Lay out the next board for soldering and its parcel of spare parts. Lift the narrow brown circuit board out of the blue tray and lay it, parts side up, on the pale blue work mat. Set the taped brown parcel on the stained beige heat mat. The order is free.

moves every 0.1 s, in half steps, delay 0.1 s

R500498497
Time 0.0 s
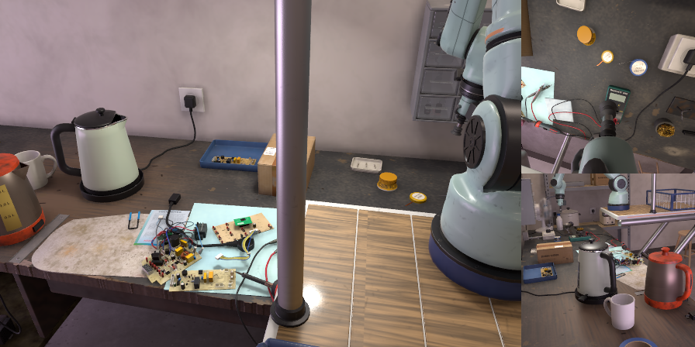C530 R607608479485598510597513522040e588479435

R495500504502500501500
R477508520507498501500
R446520550516496502500
R411532578525496507500
R380540596531498509500e494540546
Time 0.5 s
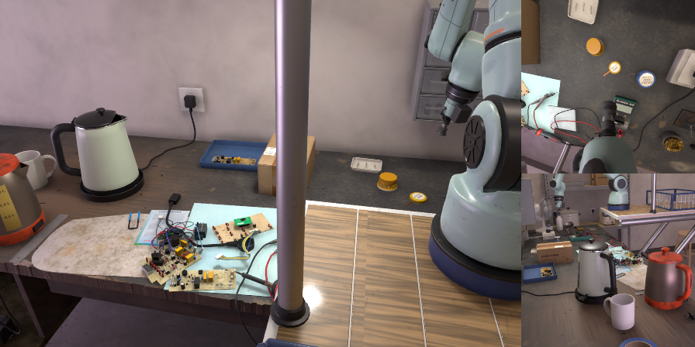C530 R596613489482596520596513525040e587483440

R351542604534502511500e488550554
R327540599534508511500e490558558
R314534583529514512500e496564558
R314526560520520510500e497568556
R325518536508524509500e501570551
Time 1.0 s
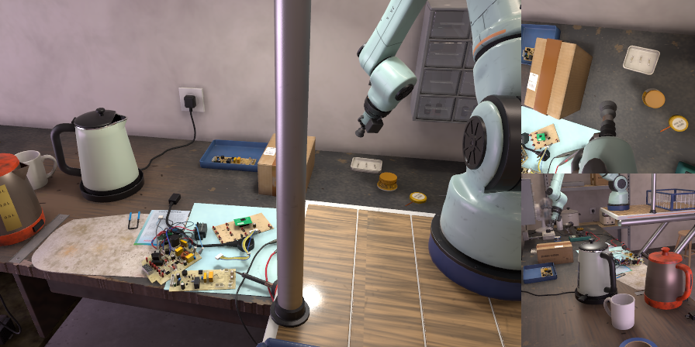C530 R549624514477585547597515519040e582499455

R341510513498522509500e503568545
R364502496491520508500e501562538
R388496484485516506500e495550529
R419494480485512503500e494538521
R452494483490506503500e497524513
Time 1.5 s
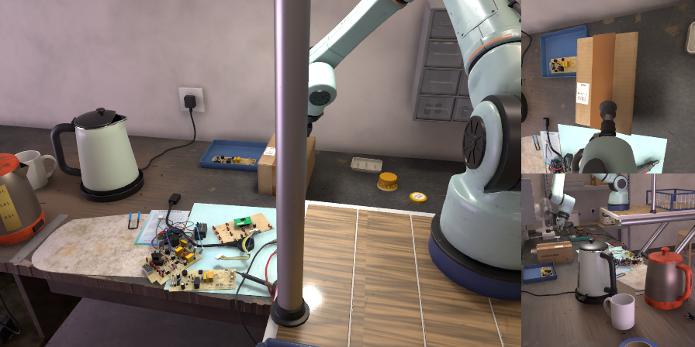C530 R516625513480588543598521501040e582512464

R479496491496502502500
hold
hold
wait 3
R502496497
hold
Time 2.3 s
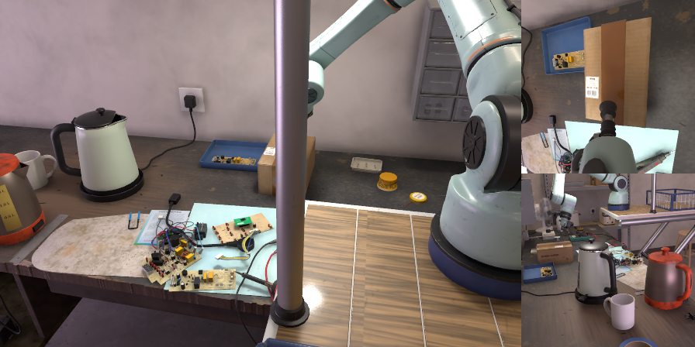C530 R512625512481589541598522499040e581515465

hold
R500500500497500498460
R499506504492500494500
R498514509487502487500
R497520513482502481500
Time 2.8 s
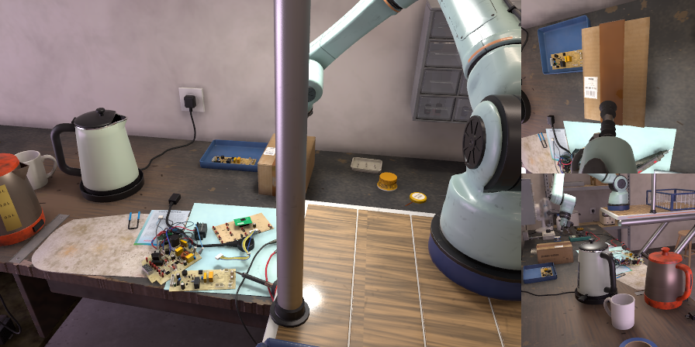C530 R512626513484591537598518498000e582519467

R497522518477502477500
R497526518474502478500
R497530513478502480500
R498530509482502484500
R499528504
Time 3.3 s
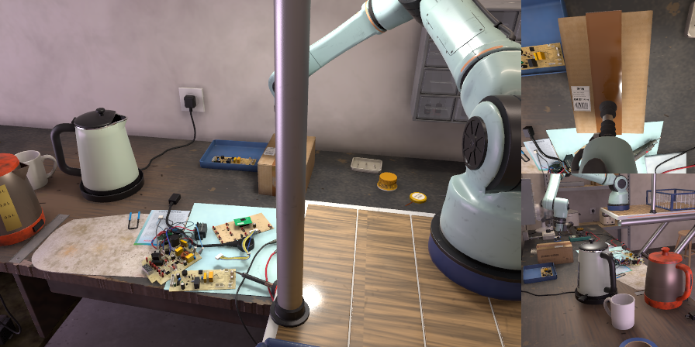C530 R511633517502598518600499494000e577532472

R500524500
R501518498
R500512500
R501506498
R501504498
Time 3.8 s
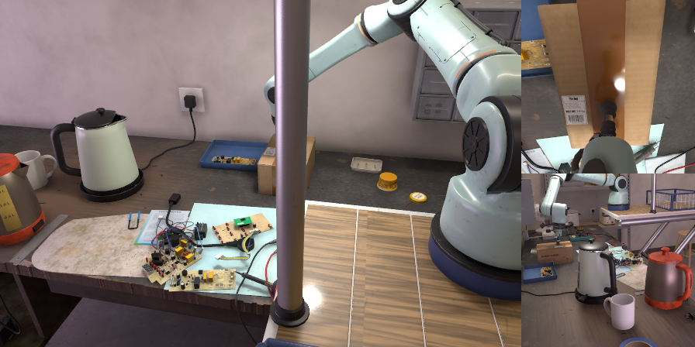C530 R511639518506599514600495494000e574538473

hold
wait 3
R501496498
R501488498
R498472499501500498500
R498458499
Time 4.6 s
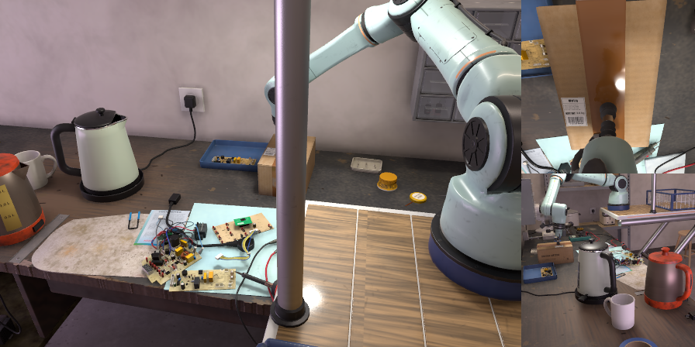C530 R511639518506599514600495494000e575538473

R498446499
R500442497
R501446498
R500456500
R498468499
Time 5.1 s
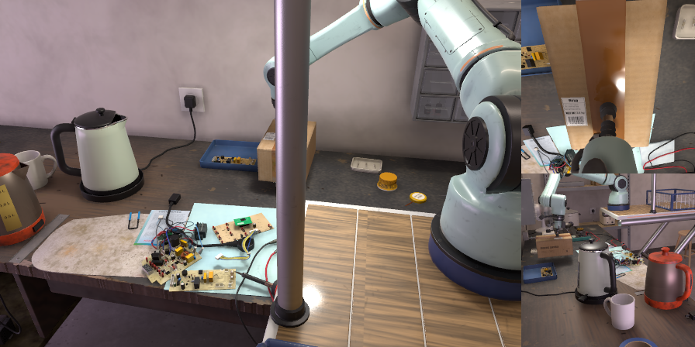C530 R511626518506599514600495494000e577529471

R500480497
hold
hold
hold
hold
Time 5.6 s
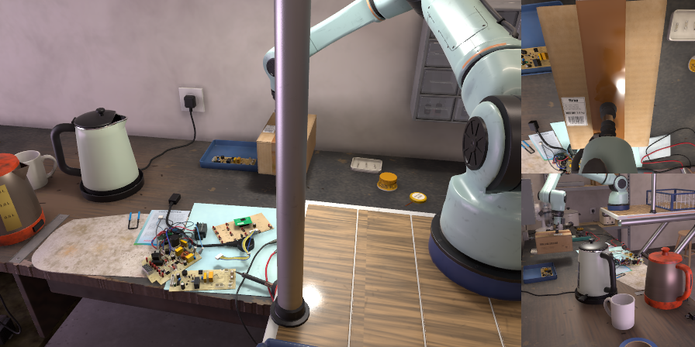C530 R511622518506599514600495494000e577527470

R498496499
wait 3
R488496493501496498500
R474496485501490498500
R454498472500482500500
R435498460500476500500
R420496453500470500500
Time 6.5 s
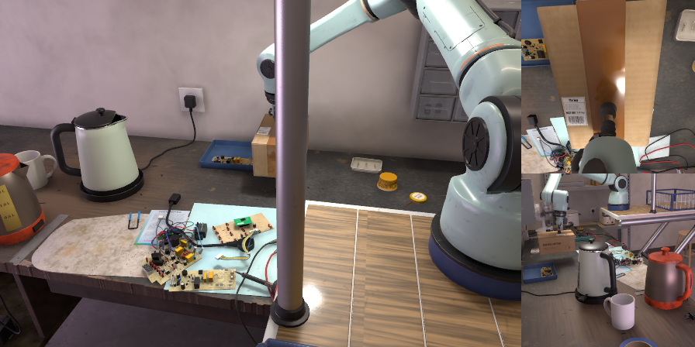C530 R505622515505599514600495502000e574527470

R412496447502466501500
R411496446502466501500
R412496447500466500500
R411498448500466500500
R411498448500466500500
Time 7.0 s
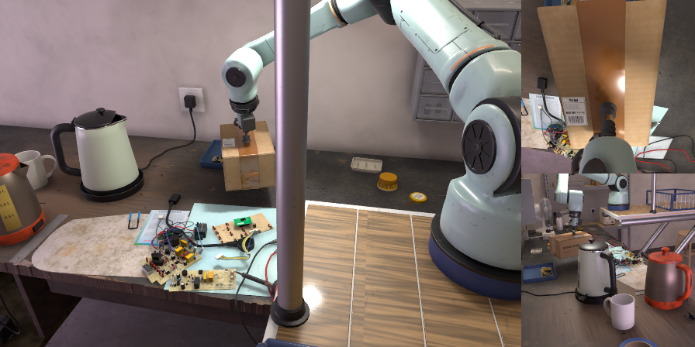C530 R482621501500599515594495533000e559529469

R412496447502466501500
R412496447502466501500
R412496447500466500500
R412498447500466500500
R412498447500466503500
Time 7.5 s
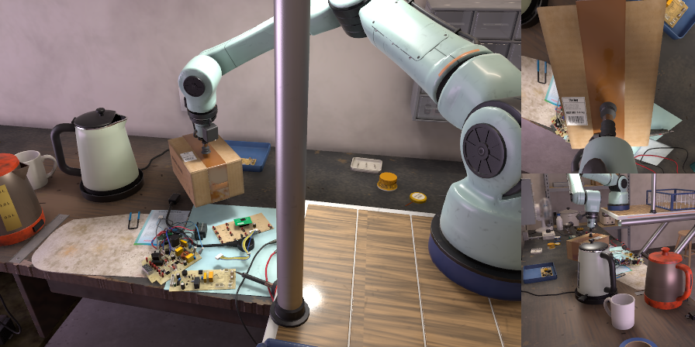C530 R454622485495599514576495565000e538535464

R412496447500466503500
R412496447502466501500
R412496447502466501500
R412498447500466500500
R412498447500466500500
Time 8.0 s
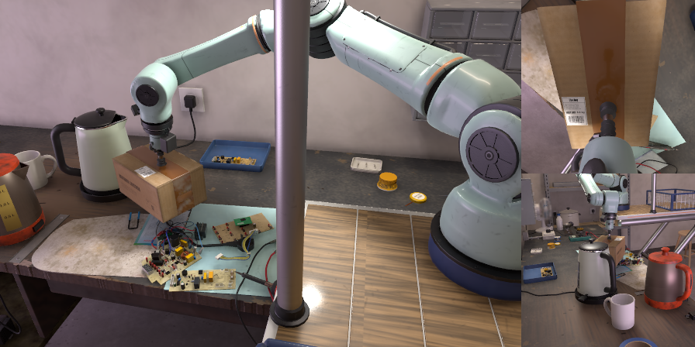C530 R432622472491599511553495584000e523542458

R412498447500466503500
R414496448500466503500
R411496448502466501500
R414502448502466501500
R424522454500470503500
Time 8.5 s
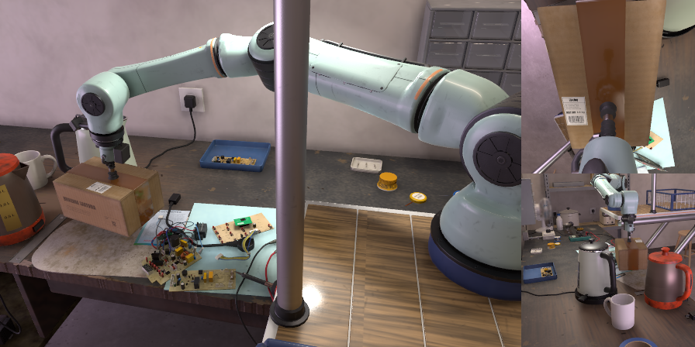C530 R407622458488599507522496597000e503554443

R439542465500476503500
R466554479502486501500
R491558493
R502546501
R500530500
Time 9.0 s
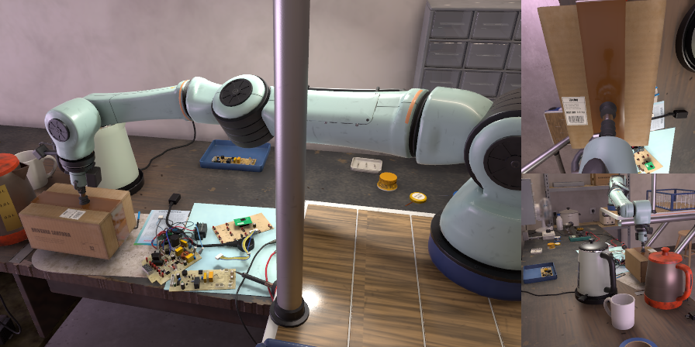C530 R394634450486599504504496600000e490571425

R500518500
R501512498
R501506498
hold
hold
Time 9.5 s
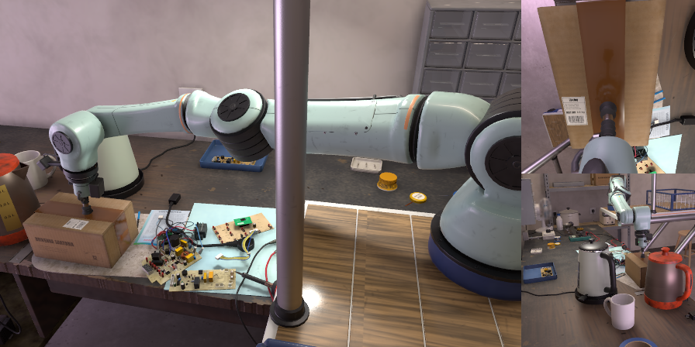C530 R394639450486599505504496600000e489576422

R501504498500500500530
hold
hold
hold
hold
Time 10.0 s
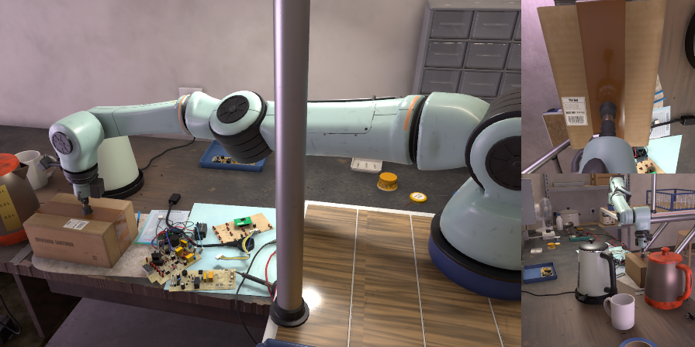C530 R394639450486599504504496600040e489576422

hold
R501498498
R501488498
R503472500
R510450510500504503500
R524436524504506505500
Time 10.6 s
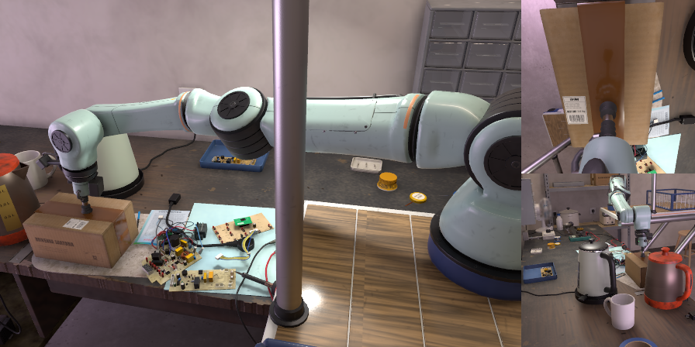C530 R394636450486599505505496600040e491570427

R544448544507510511500
R563470562509516515500
R572486571508518516500
R570492570508516516500
R570494570509518515500
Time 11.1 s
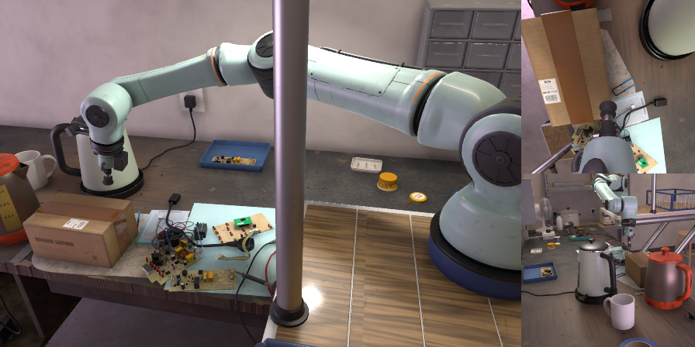C530 R409627466475596514519490598040e512552451

R572494571509518515500
R570496572509516515500
R570500572507518513500
R570504572506518512500
R572508571505516509500
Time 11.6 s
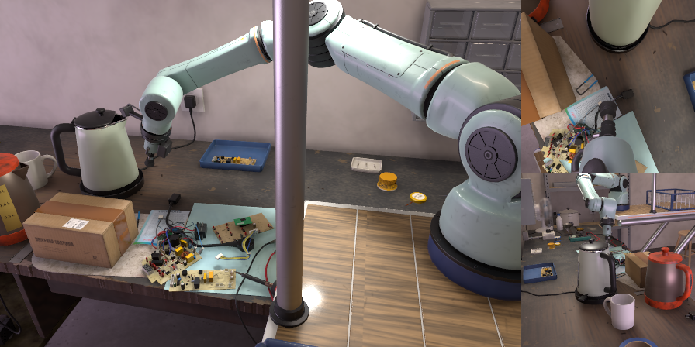C530 R428627487466590527537486592040e531544463

R570512570505518506500
R569514571504518505500
R569516571502518504500
R570520570499518504500
R567524567499516502500
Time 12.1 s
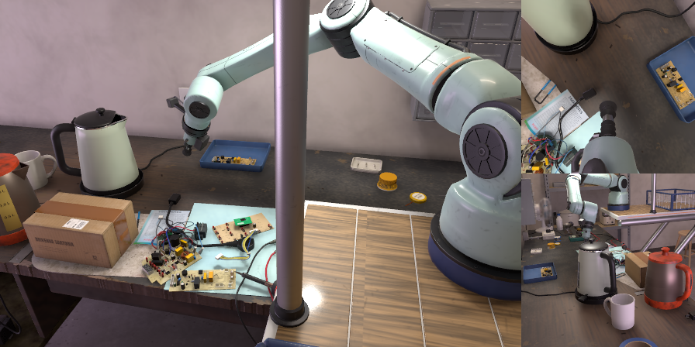C530 R448631508466587536553487584040e544545469

R567526570500516500500
R566528569497518500500
R567530567497518500500
R567530567498516499500
R567530567497516498500
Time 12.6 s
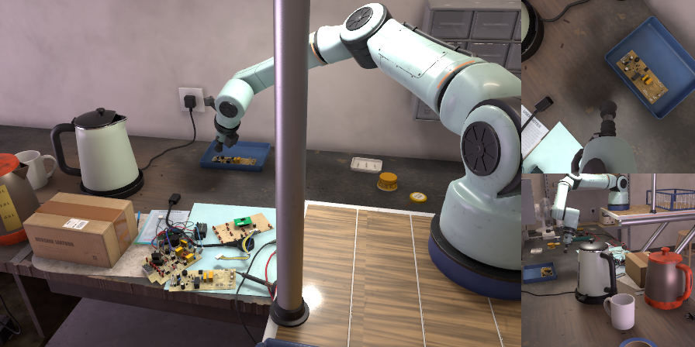C530 R465639526471588538565489575040e552551472

R561528562497514498500
R554524555497514500500
R537516537498510499500
R524508521500506500500
R510502510
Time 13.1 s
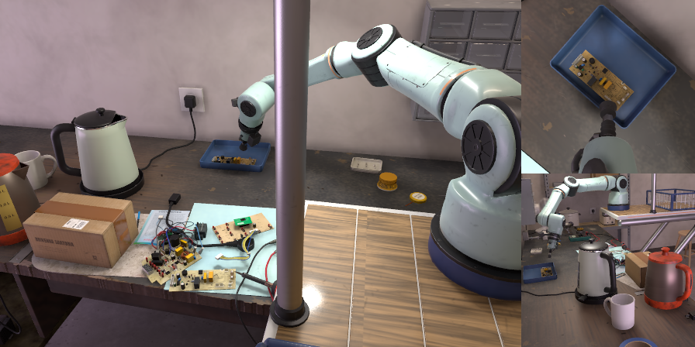C530 R480647542477589539574490567040e559561474

hold
R500498497
R501498498
hold
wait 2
R500498500501498498500
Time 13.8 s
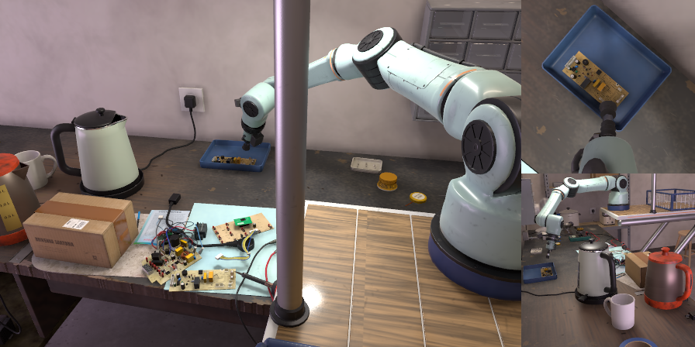C530 R481647543477589539575490566040e559562474

R500498503506492495500
R501498506513484493500
R501496511519476489500
R501496516525468484500e497500500
R499496517530460478500e496500499
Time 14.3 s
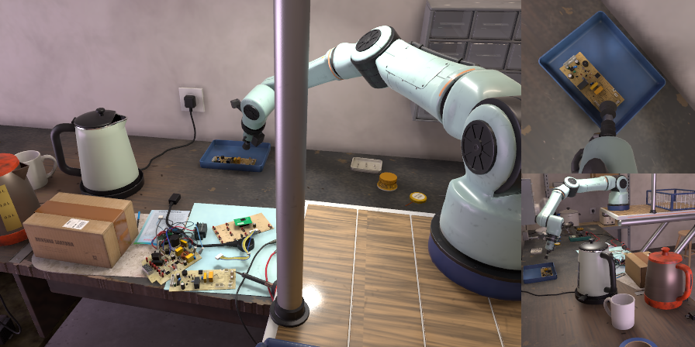C530 R481647546477586546563477574040e558562474

R497494520535452474500e494498498
R494490524540444471500e491494498
R490488523545438464500e491494498
R485486519549430460500e490494497
R481484515553424455500e490492497
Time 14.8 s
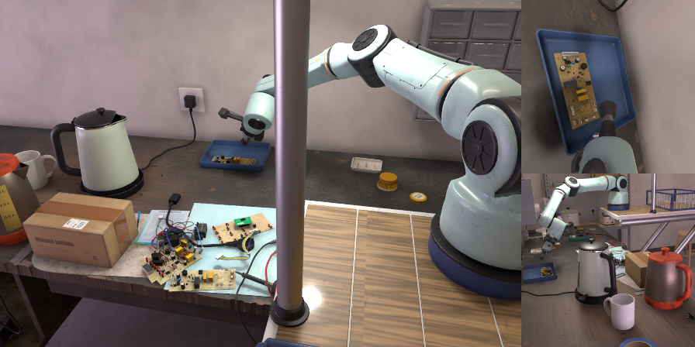C530 R479646552469570564499432573040e556561474

R477482513558420449500e487492497
R472484506560416445500e487494497
R468484498563412442500e488494496
R467486490565408439500e488492496
R468490483567406436500e487492497
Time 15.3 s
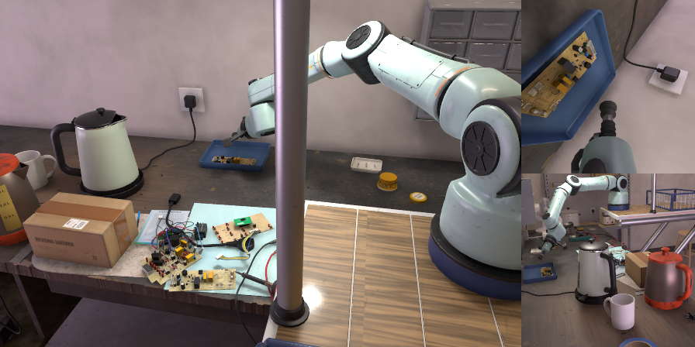C530 R472642554448554566430429503040e553559473

R473496476569404434500e487492497
R476502472569402434500
R485508468567402433500
R493514467566404435500
R499514469565404436500
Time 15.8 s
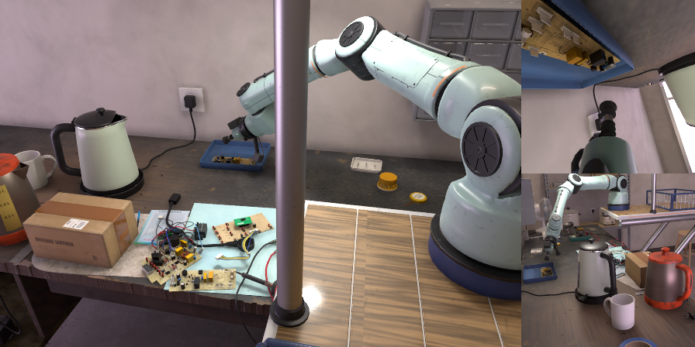C530 R465643547430558541453506412040e550556472

R509516472563404438500
R517516475559406440500
R523514483554410440500
R527512491550414442500
R529508495545418446500e491496495
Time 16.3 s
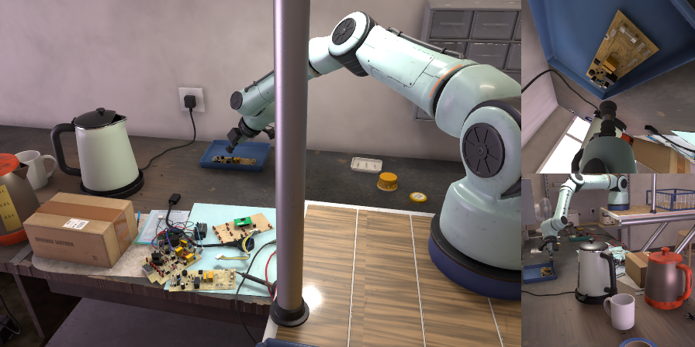C530 R470649541446582519561554442040e545553470

R530502501539424449500e494496498
R531498506536432454500e492494497
R528496506530440458500e491494495
R524494508525448461500e492496497
R520492510520454468500e492498497
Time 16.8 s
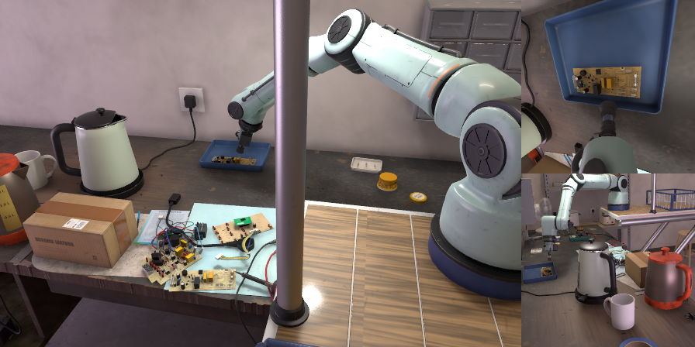C530 R478649542473594521596526509040e543552470

R517492508516462472500e494496498
R514490505514472478500e496496499
R509492505509482485500
R504494501505490491500
R501496498
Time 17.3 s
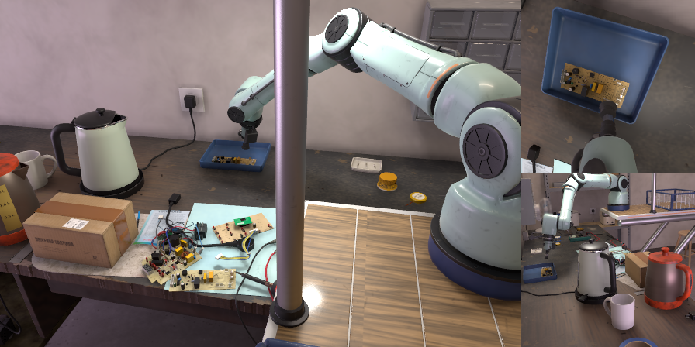C530 R481648545485595527594505535040e542551469

hold
hold
R500504500498500499460
R498514503494500498500
R495528506488500493500
R494540508485500491500
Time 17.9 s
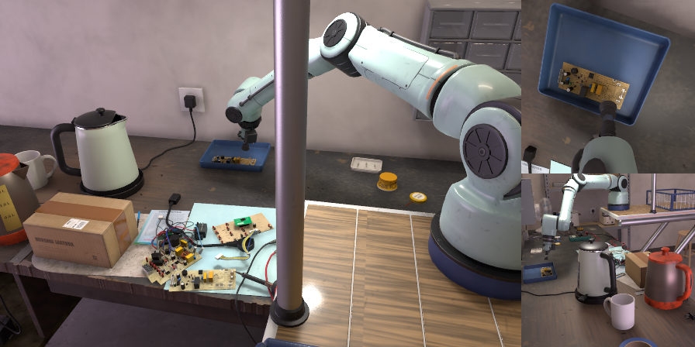C530 R480650545487596523594505535000e539560468

R496544505486500492500
R499540502491500495500
R497530500
R501522498498500499500
R504518495e489544484
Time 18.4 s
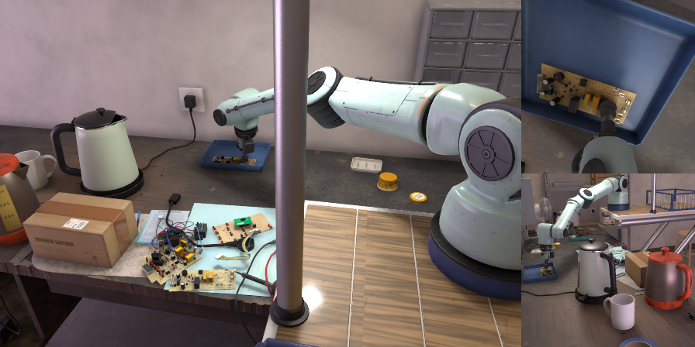C530 R479661547491599514594503535000e529580462

R504510498501500498500e511526499
R500504500e513514503
Re507508501
hold
hold
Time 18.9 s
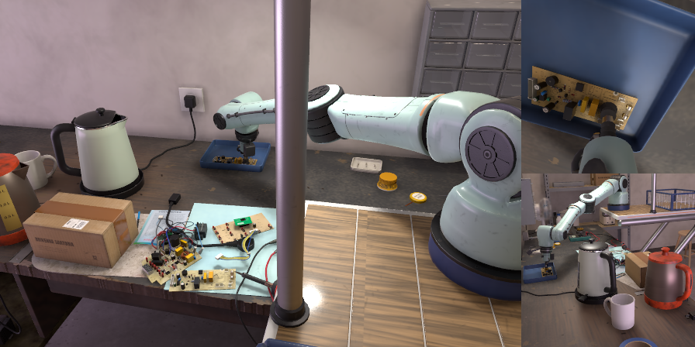C530 R480663547493599513594502535000e529587460

R496494499e513488510
R497486500e526472522
R500468500e538454529
R501452498
R501446498
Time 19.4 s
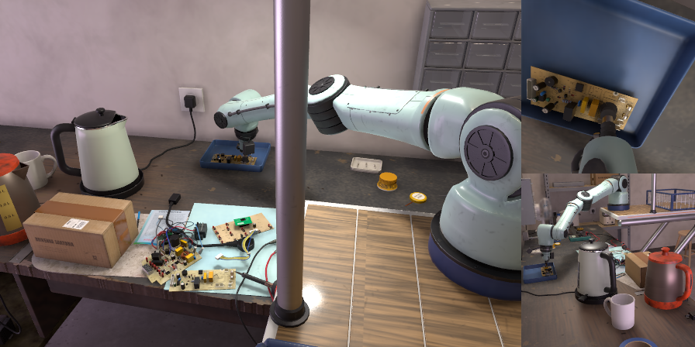C530 R480660547493599514594502535000e534581464

R501450498
R500462497
R500476500
R498488499
hold
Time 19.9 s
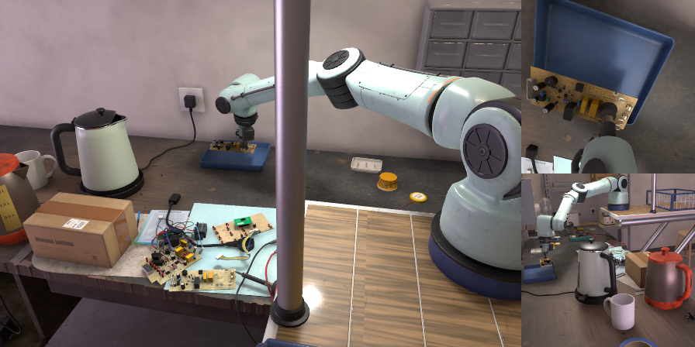C530 R480649547493599514594502535000e540570468

hold
R501496498
hold
hold
R497498488
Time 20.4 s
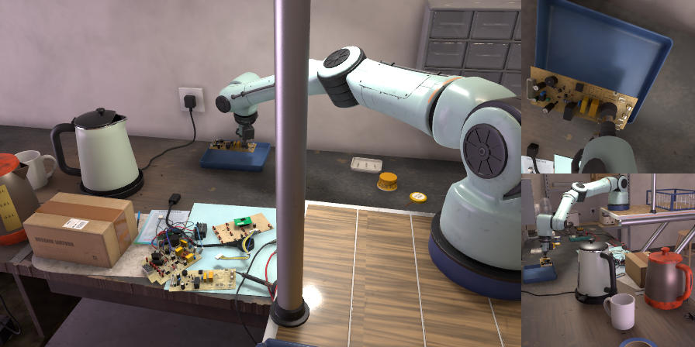C530 R480649547492599514594502535000e540570468

R495498474
R496496454
R494496432497498500500
R493498414497496500500
R492498405e532446507
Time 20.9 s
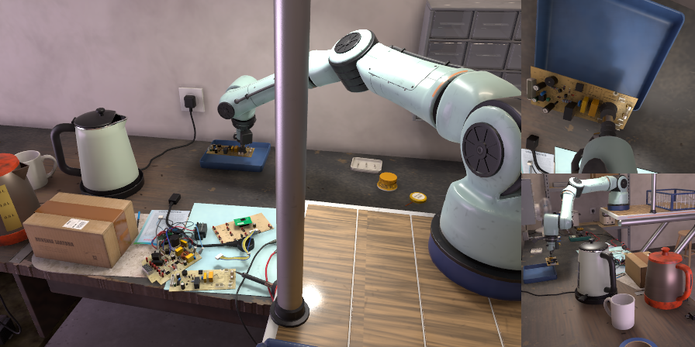C530 R478649534493599513593502536000e549557472

R492498403497498500500e523452503
R490498401496498499500e511456499
R491496404497498498500e504458495
R491498404498496499500e498462493
R489498403497496500500e493464492
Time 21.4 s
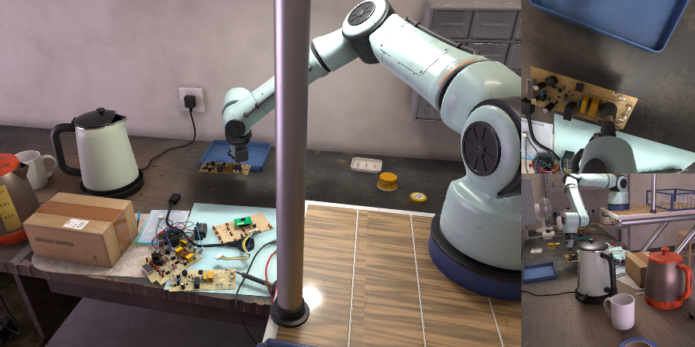C530 R476649507493599512593502538000e552544471

R491500404e491470493
R490512409498498499500e485484493
R491528420e481502495
R496544454497498500500
R498552483
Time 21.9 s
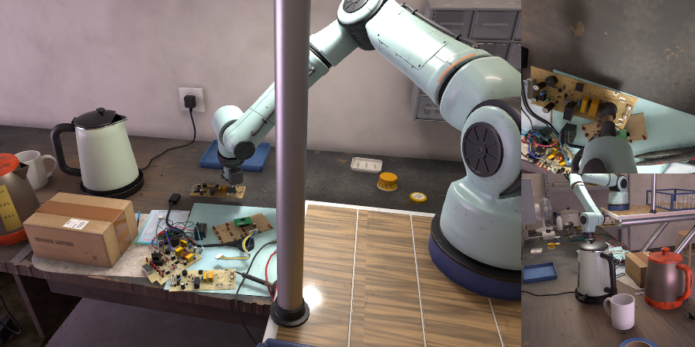C530 R474652485494599511592501540000e549541470

R499544494
R501530498
R502518501
R500512500
R498506499
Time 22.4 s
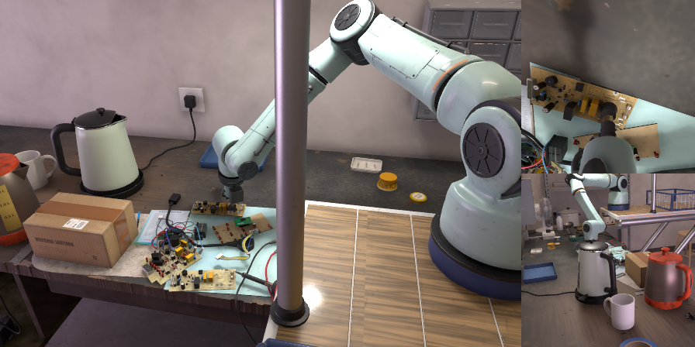C530 R474663483494599509592502540000e546548470

hold
hold
R498504499500500500530
hold
hold
hold
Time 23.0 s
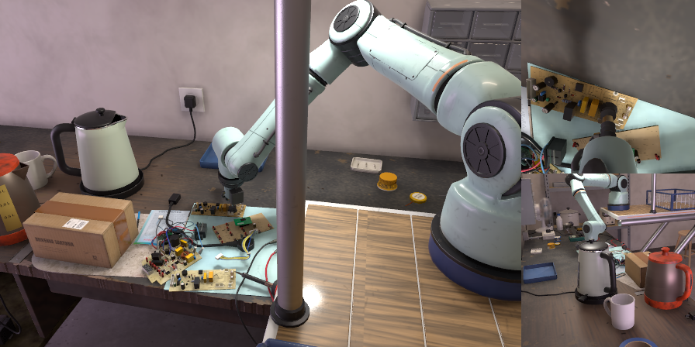C530 R474664483494599509592502540040e545549470

hold
R501498498
R501490498
R501478498
R502456497505500504500e516468499
R506430492508500509500e528444499
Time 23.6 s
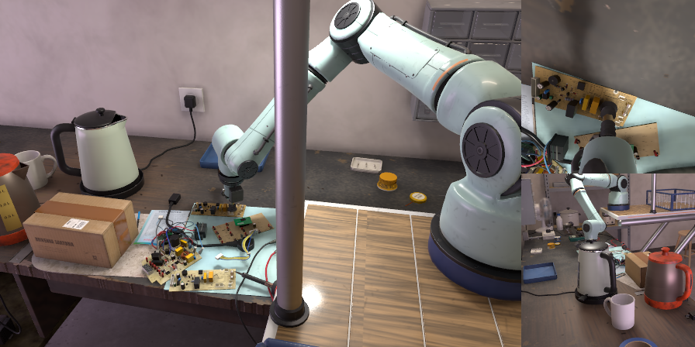C530 R474661483493599510591502540040e546547470

R510416490515500514500e541432496
R515420484521500522500e556440500
R518430481523500526500e568460504
R516438479522498524500e572482508
R512450484517498521500
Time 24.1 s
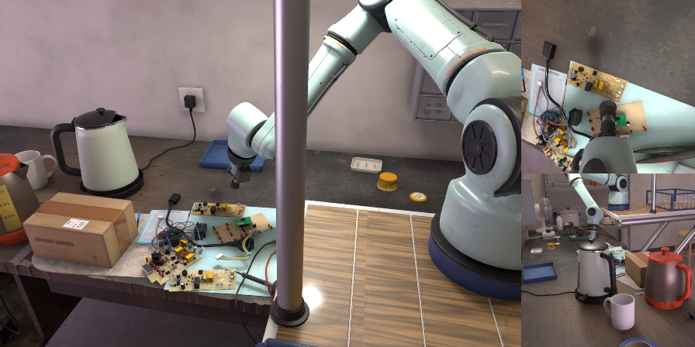C530 R477640480476593527590511542040e559532470

R509464489512500514500
R505480494507500508500
hold
hold
hold
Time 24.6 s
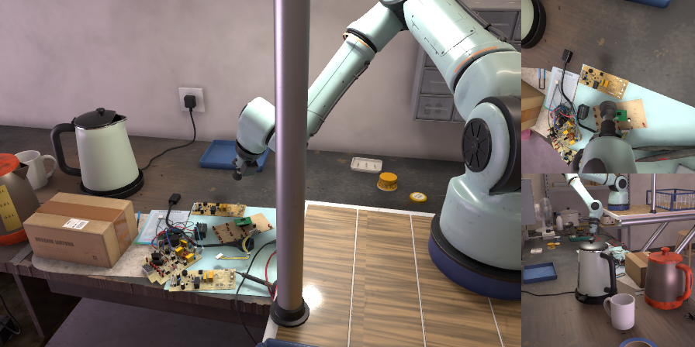C530 R479634478468588534589516543040e569531471

hold
hold
hold
hold
hold
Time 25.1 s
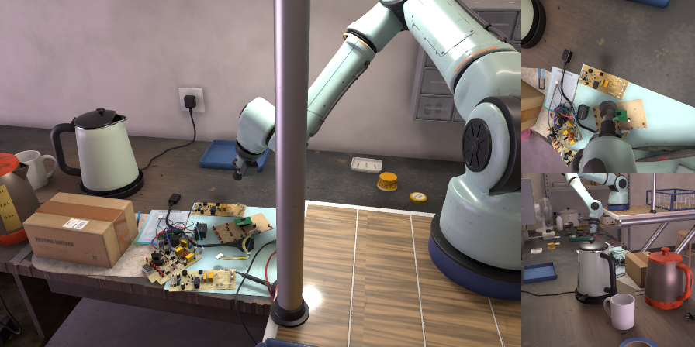C530 R479634478468588534589516543040e569531471

hold
hold
hold
hold
hold
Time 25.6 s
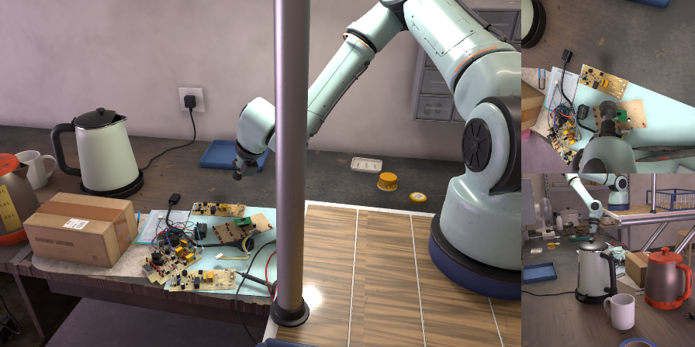C530 R479634478468588534589516543040e569531471

done
